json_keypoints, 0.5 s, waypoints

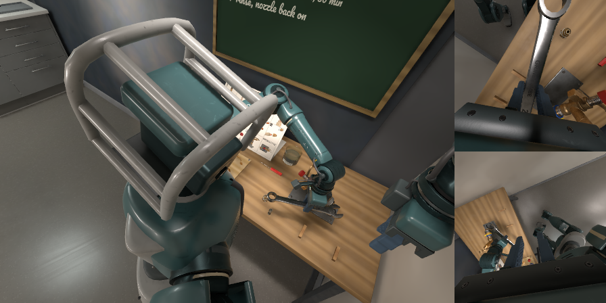R 359 -160 504, 1 0 -100, -80 -60 0, 28. L 454 85 148, -1 0 -100, 37 93 0, 25. Base. Camera 53 -253 850, 15 66 -73, 99 -15 7
{"right": {"points": [357.7, -159.3, 624.3, 377.9, -145.6, 504.4, 339.5, -174.0, 504.2]}, "left": {"points": [455.3, 84.3, 268.2, 462.0, 105.4, 148.1, 445.2, 63.7, 148.3]}, "base": [0.0, 0.0, 0.000]}

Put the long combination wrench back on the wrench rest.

{"right": {"points": [357.2, -159.6, 624.7, 377.3, -145.8, 504.9, 338.9, -174.2, 504.6]}, "left": {"points": [514.5, -9.7, 189.8, 521.2, -3.0, 69.8, 507.2, -17.3, 69.9]}, "base": [-0.2, 0.2, 0.000]}
